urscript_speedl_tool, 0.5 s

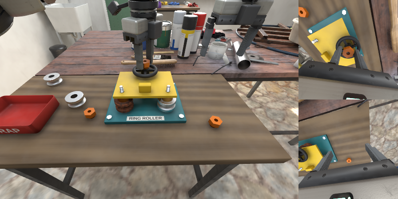R 217 143 362, 0 100 0, 100 0 2, 101. L -14 176 359, 0 100 0, 59 0 81, 39. Base. Head 0 43. Camera 1100, 0 68 73, 100 0 0

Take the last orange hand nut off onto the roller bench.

speedl(in_tool([0.000, 0.000, 0.000, 0.00, 0.00, 0.00]), a=5) # right
rq_move(20) # right
speedl(in_tool([0.000, 0.000, 0.000, 0.00, 0.00, 0.01]), a=5) # left
rq_move(255) # left
set_base([0.000, 0.000, 0.000])
set_head([0.00, 0.00])
